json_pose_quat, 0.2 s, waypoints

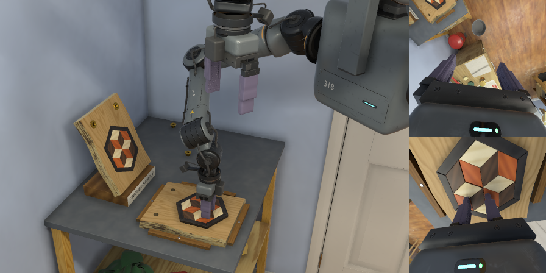R 340 -259 893, 0 0 -100, -80 -60 0, 34. L 530 72 1472, 0 0 -100, 0 100 0, 94. Base. Camera 1003 701 1839, -48 -72 -50, -84 55 2
{"right": {"position": [0.340, -0.259, 0.893], "rotation": [0.002, 0.896, -0.445, -0.001], "gripper": 0.034}, "left": {"position": [0.530, 0.072, 1.472], "rotation": [0.001, 0.000, 1.000, 0.000], "gripper": 0.094}, "base": [0.000, 0.000, 0.000]}

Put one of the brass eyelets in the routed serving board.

{"right": {"position": [0.340, -0.260, 0.897], "gripper": 0.045}}
